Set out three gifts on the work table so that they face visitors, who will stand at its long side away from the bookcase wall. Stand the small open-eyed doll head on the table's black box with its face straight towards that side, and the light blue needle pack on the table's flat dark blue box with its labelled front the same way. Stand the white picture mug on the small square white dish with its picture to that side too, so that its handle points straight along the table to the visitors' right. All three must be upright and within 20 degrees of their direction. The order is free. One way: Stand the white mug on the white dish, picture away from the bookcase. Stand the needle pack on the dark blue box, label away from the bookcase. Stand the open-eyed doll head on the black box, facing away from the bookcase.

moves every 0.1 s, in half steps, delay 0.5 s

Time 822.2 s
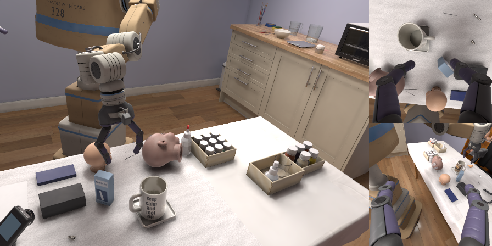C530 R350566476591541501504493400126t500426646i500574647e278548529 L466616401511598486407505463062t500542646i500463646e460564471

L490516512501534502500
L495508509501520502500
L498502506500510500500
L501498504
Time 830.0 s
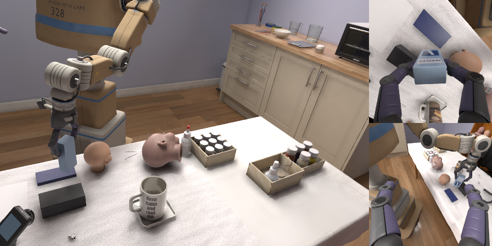C530 R350566477591541501504493400126t500426646i500574647e279548528 L421630421491599505537499593042t500529646i500470646e447579483

L479516515499538502500
L484522512499538502500
L489524509500534500500
L492524508500532500500
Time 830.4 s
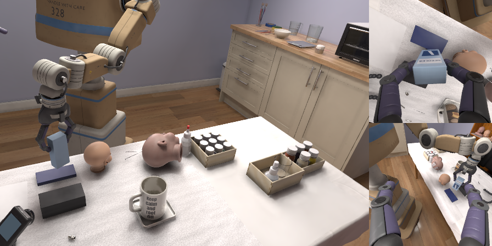C530 R350566477591541501504493400126t500426646i500574647e279548528 L413630425492599507564499577042t500529646i500470646e443578484

L496518507500522500500
L499510504499512502500
L501502502499506502500
hold
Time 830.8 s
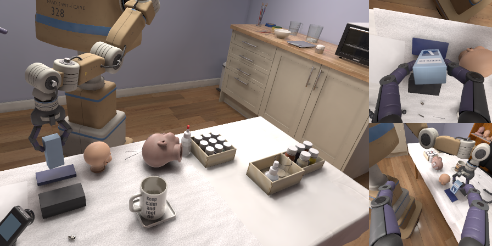C530 R350566477591541501504493400126t500426646i500574647e278548529 L410635427494599509581499559042t500529646i500470646e442576484

hold
hold
hold
L503498503
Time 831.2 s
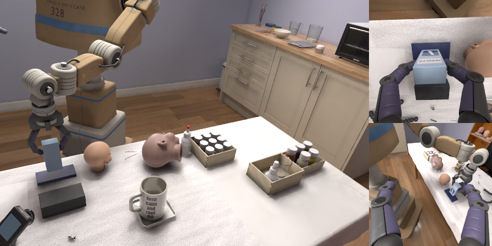C530 R350566477591541501504493400126t500426646i500574647e278548529 L409638427495599510587500549042t500529646i500470646e441575483

L504498501
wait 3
L502506507
L504514507
L504520507
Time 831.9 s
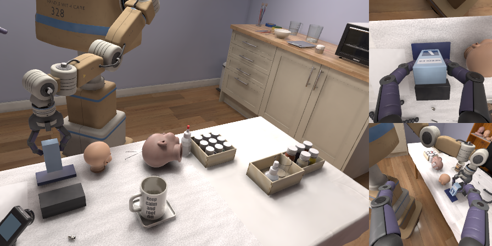C530 R350566477591541501504493400126t500426646i500574647e278548529 L409638427495599510587500549042t500529646i500470646e442574482

L504520507
L503514505
L503506503
hold
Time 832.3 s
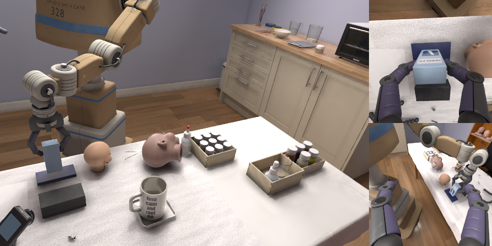C530 R350566477591541501504493400126t500426646i500574647e278548529 L409640427495599510587500549042t500529646i500470646e442575482

hold
Lt500493498i500511498
L503496505t500498499i500504499
L503494505t500501500i500499500
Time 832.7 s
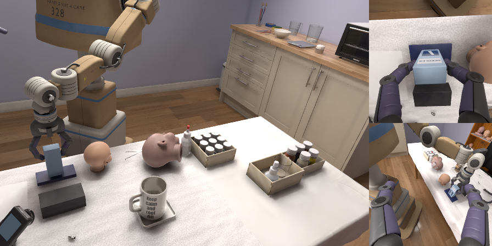C530 R350566477591541501504493400126t500426646i500574647e278548529 L409644427495599510587500549042t500529646i500470646e442574482

L505492505t500503500i500497500
L505486504t500505500i500495500
L504478501t500517500i500484500
L504456499t500514500i500487500
L504434499t500509500i500492500
L507418498t500501500
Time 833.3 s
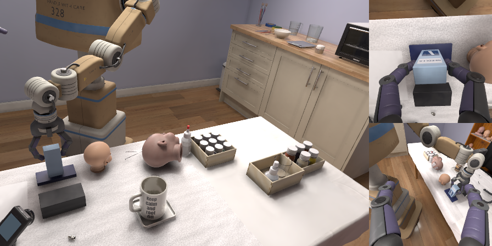C530 R350566476591541501504493400126t500426646i500574647e279548528 L409643427495599510587500549046t500531646i500468646e442575482

L507414496
L507430496
L504456499
L504478501
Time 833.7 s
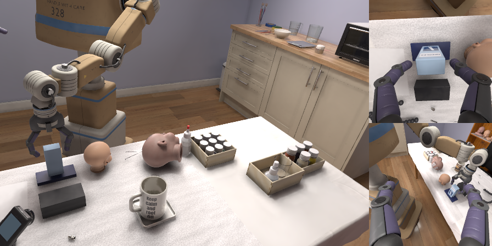C530 R350566477591541501504493400126t500426646i500574647e278548529 L409635426495599509587500549074t500546646i500455647e442575483

hold
L503496503
hold
R503496503
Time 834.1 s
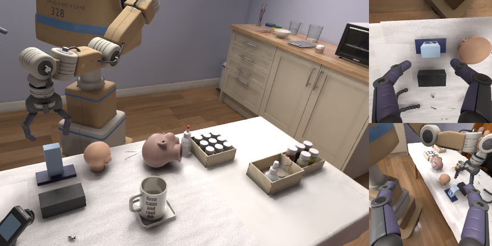C530 R350566477591541501504493400126t500426646i500574647e279548528 L410621425495599509587500549073t500545646i500455647e440572482

R503486503e504484495 L503488503e502482494
R503470503e503468497 L503470503e502464494
R503456503e503456497 L503456503e502452494
R503454505e504454495 L503452505e499450496
R503458503e505456495 L501458502e501450496
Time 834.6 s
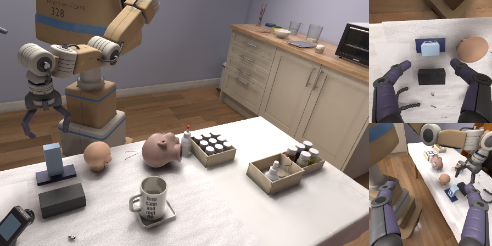C530 R350566477591541501504493400126t500426646i500574647e279548528 L410620425495599510587500549073t500545646i500455647e440572481

R503470503e505464495 L501470502e502458494
R503486503
hold
hold
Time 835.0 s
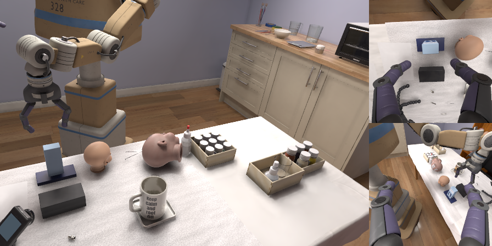C530 R350558477591541501504493400126t500426646i500574647e278541529 L410613425495599510587500549073t500545646i500455647e440565481

hold
hold
L508496500496494499500t500508500i500491500
L511496497492488498500t500518500i500482500
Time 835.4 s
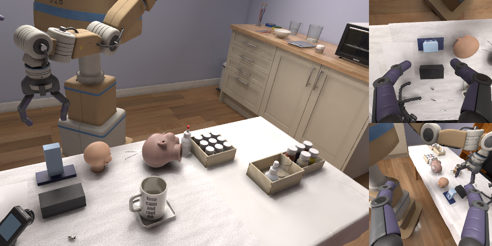C530 R350555476591541501504493400126t500426646i500574647e279537529 L410609425495599510587500549073t500545646i500455647e440560481

L519496491485478496500
L528496483477468494500
L538494477469456493500
L541492472462448494500
L544492471457446496500
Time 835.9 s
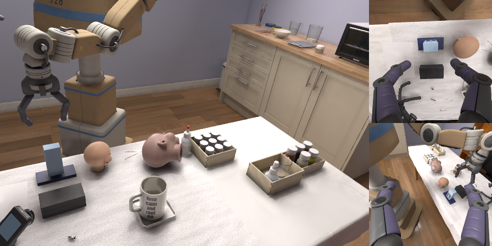C530 R350555477591541501504493400126t500426646i500574647e279537529 L411609425495600508586500552082t500550647i500451647e441562482

L543490473454448500500
L546488476451450503500
L545486481452454507500
L546486486448458515500
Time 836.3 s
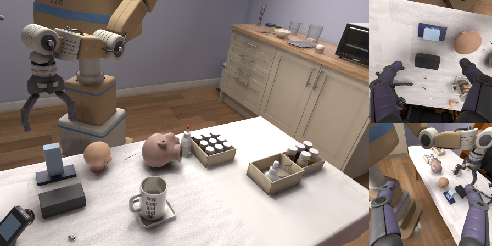C530 R350555477591541501504493400126t500426646i500574647e279537529 L417608420500599488569508572109t500563646i500438647e447570486

L544486492447462518500
L544490500449468525500
L542492507449476533500
R503498503 L540502522455484541500
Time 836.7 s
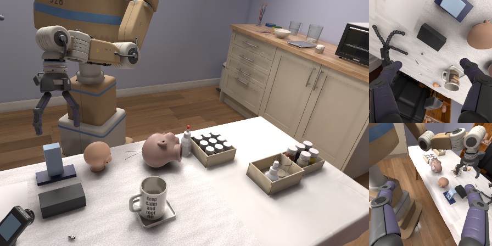C530 R350555477591541501504493400126t500426646i500574647e279537529 L427606412512588454534540585109t500563646i500438647e462577488

L538510536466490549500
L535524551478496556500
L533532561490502559500
L530542571504504559500e586498584
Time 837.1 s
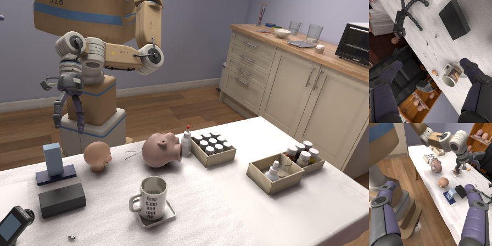C530 R350555477591541501504493400126t500426646i500574647e279537529 L435604410513570430508570571109t500563646i500438647e486574488

L528550577515504558500e583472567
L525558580527502558500
L523562581539500554500
L523564581546496552500
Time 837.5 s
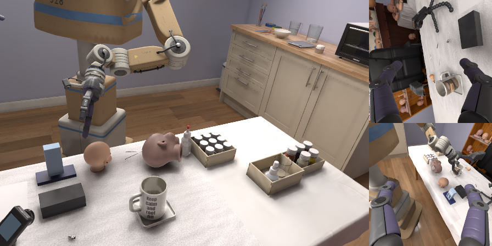C530 R350555476591541501504493400126t500426646i500574647e279537528 L442607418494554416474580554109t500563646i500438647e508569497

L524560577545492546500
L523550567544492537500
L518538555538492529500
L513524537526494520500
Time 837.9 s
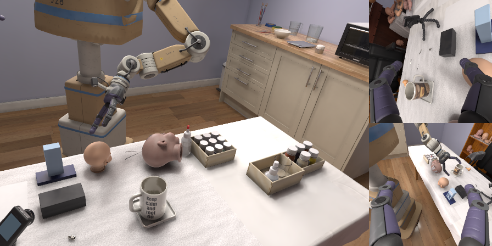C530 R350555477591541501504493400126t500426646i500574647e279537528 L448618434469557424445554563109t500563646i500438647e524561509

L506512524516496511500
L503504511507498504500
hold
hold
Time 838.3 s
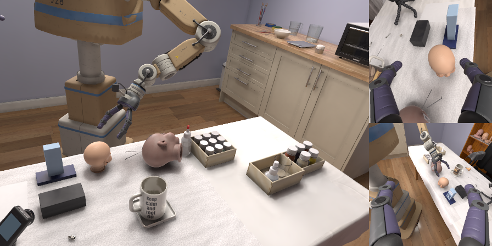C530 R350555477591541501504493400126t500426646i500574647e279537528 L452631451452567443429509570109t500563646i500438647e530554513

hold
hold
hold
L496496501
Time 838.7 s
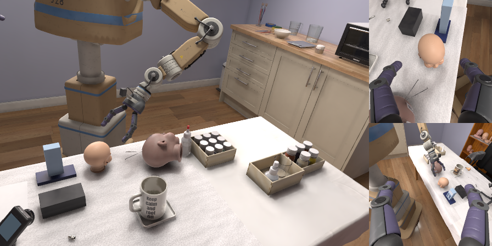C530 R350555476591541501504493400126t500426646i500574647e279537528 L453633454450569448428500569109t500563646i500438647e530553513

hold
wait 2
L493506496t500494500i500505500
L485516487
L475528478i500505500
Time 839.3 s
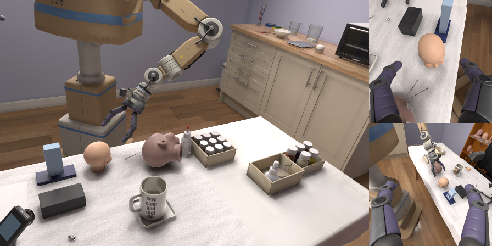C530 R350555476591541501504493400126t500426646i500574647e279537528 L453633454450569448428500569109t500563646i500438647e530554513

L469538470498502499500i500505500
L466544466t500499500
L466542467t500498500i500503500
L472534475t500497500
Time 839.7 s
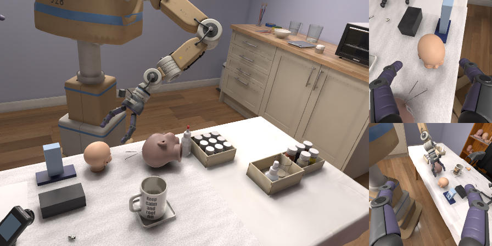C530 R350555477591541501504493400126t500426646i500574647e279537528 L451636452450569448428500569100t500558646i500442647e529556513

L478524481t500499500i500505500e468522483
L487514488t500495500i500511500
L493506494t500499500i500502501
Li500496500
